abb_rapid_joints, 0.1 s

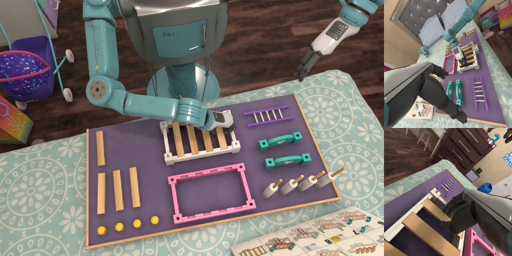R joints 85 10 -70 81 81 -68 -29, 539 74 62, -1 1 -100, -2 100 1, 21, tips 15 29 124, 24 65 125, 6 65 125. L joints 98 77 -48 105 113 -88 -23, 488 341 288, 0 0 -100, -54 84 0, 96, tips 15 12 123, 24 -105 124, 6 -106 125. Torso joints 121. Base. Camera 916 -65 876, -45 5 -89, 18 98 -3
T_ROB_R: MoveAbsJ [84.5,10.4,-69.6,81.2,81.4,-67.5,-28.8], vmax, fine, tool0;
T_ROB_R: g_MoveTo 20.9;
T_ROB_R: Set_thumb [15.2,29.2,124.3];
T_ROB_R: Set_index [24.0,65.1,125.3];
T_ROB_R: Set_middle [6.0,65.0,125.3];
T_ROB_L: MoveAbsJ [98.2,76.6,-47.6,105.5,112.9,-88.0,-23.4], vmax, fine, tool0;
T_ROB_L: g_MoveTo 96.0;
T_ROB_L: Set_thumb [15.1,12.0,123.1];
T_ROB_L: Set_index [24.0,-105.4,124.4];
T_ROB_L: Set_middle [6.2,-106.2,125.3];
Set_torso [121.1];
Set_base [0.0,0.0,0.0];

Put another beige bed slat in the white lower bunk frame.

T_ROB_R: g_MoveTo 25.5;
T_ROB_R: Set_thumb [15.2,26.6,124.3];
T_ROB_R: Set_index [24.0,68.1,125.3];
T_ROB_R: Set_middle [6.0,68.1,125.3];
T_ROB_L: Set_index [23.2,-105.7,124.2];
T_ROB_L: Set_middle [5.7,-106.2,125.3];
